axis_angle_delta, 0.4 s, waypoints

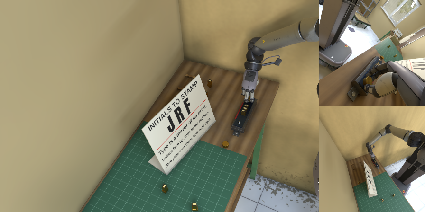R 257 -477 45, 0 0 -100, 25 97 0, 13, tips 8 27 104, 21 51 105, 4 53 105, -8 36 47. Base. Camera 325 428 1023, 22 -64 -74, -98 -18 -13

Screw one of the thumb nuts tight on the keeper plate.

position: 0.1 0.0 0.4; rotation: 0.00 -0.01 -1.00 7.8; gripper: 0.0; thumb: 1.2 2.8 -1.3; index: -0.4 -1.5 -0.7; middle: 0.0 -1.3 -0.7; ring: 0.0 -0.1 0.1
base: 0.0 0.0 0.0
